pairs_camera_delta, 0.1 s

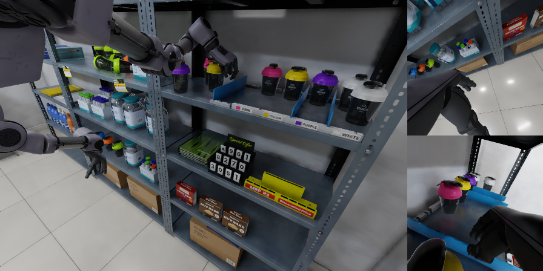R 117 -276 847, 17 68 72, 83 30 -48, 14, tips 15 32 124, 22 61 125, 5 61 125, -11 40 66, -27 37 59. L -559 198 961, -22 97 4, -15 0 -99, 96, tips 15 12 123, 26 -105 124, 5 -106 125, -16 -106 122, -40 -102 103. Base. Camera 1529, 3 -86 -50

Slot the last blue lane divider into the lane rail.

R: position x=+3 y=+5 z=+3 rotation rx=+0.1 ry=-0.1 rz=+0.0 grip=+1 thumb thumb_x=+0 thumb_y=-1 thumb_z=+0 index index_x=+0 index_y=+0 index_z=+0 middle middle_x=+0 middle_y=+0 middle_z=+0 ring ring_x=+0 ring_y=+0 ring_z=+0 little little_x=+0 little_y=+0 little_z=+0 | L: position x=+0 y=+0 z=+0 | base forward=+0 left=+0 turn_left=+0.0
